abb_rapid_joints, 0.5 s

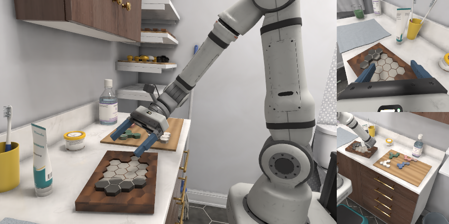R joints 24 7 137 78 55 37, 482 5 982, 52 64 -56, 82 -56 11, 100. Torso joints 421. Camera 306 523 1213, 12 -96 -24, -99 -14 6
MoveAbsJ [24.5,7.1,136.6,78.3,55.0,36.9], vmax, fine, tool0;
g_MoveTo 100.0;
Set_torso [421.0];

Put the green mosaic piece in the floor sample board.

MoveAbsJ [37.4,12.8,128.0,75.8,55.1,42.7], vmax, fine, tool0;
g_MoveTo 110.0;
